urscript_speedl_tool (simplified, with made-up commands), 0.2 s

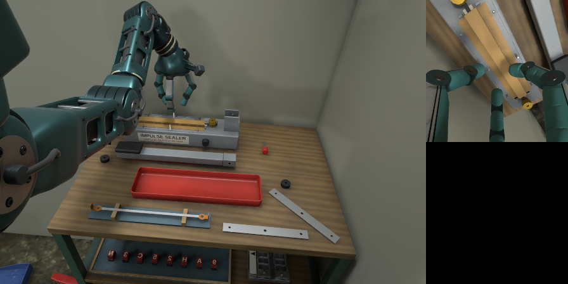R -97 455 734, 0 100 -8, -91 -4 -42, 39, tips 0 -28 153, 24 14 152, -24 14 152. Base. Camera 574, 2 63 78, 100 -4 0

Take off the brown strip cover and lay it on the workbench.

speedl(in_tool([-0.019, 0.014, 0.002, 0.00, 0.01, -0.04]), a=5)
rq_move(186)
set_thumb([0.000, 0.000, 0.000])
set_index([0.000, 0.000, 0.000])
set_middle([0.000, 0.000, 0.000])
set_base([0.000, 0.000, 0.00])
